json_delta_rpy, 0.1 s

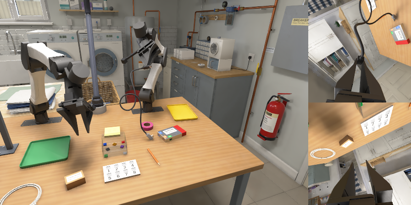R 485 -29 160, 72 6 -70, 10 98 19, 34. L 248 254 327, 91 11 -39, -37 60 -70, 15. Camera 1089 73 523, -88 23 -41, 25 97 1

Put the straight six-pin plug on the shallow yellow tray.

{"left": {"position": {"x": 6.4, "y": 21.6, "z": 18.6}, "rotation": {"roll": 2.3, "pitch": -1.6, "yaw": 4.5}, "grip": 0.06}}
